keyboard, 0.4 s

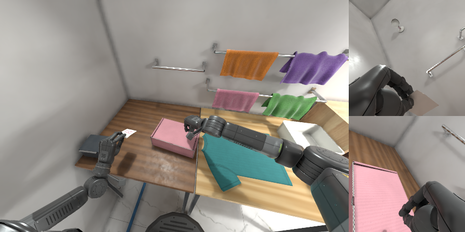R 73 520 439, -11 97 21, -49 -24 84, 0, tips 10 46 122, 21 49 125, 6 44 69, -10 41 61, -22 40 55. L -255 479 366, 19 25 95, -5 97 -25, 0, tips 15 -42 123, 24 -52 125, 6 -53 125, -10 -43 56, -22 -42 51. Base. Head 8 42. Camera 1426, 0 68 73, 100 0 0

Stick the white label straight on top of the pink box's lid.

R> d4 f3 w15 k1 q4 l1 L> d64 f2 w18 e1
